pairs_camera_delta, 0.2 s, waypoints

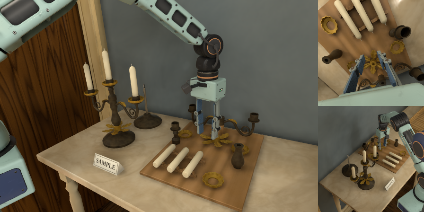R 166 82 719, 8 93 37, -68 -22 70, 46. Camera 428, -8 -93 -37

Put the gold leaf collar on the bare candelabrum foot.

position x=+20 y=-16 z=+14 rotation rx=-0.4 ry=+0.1 rz=-0.3
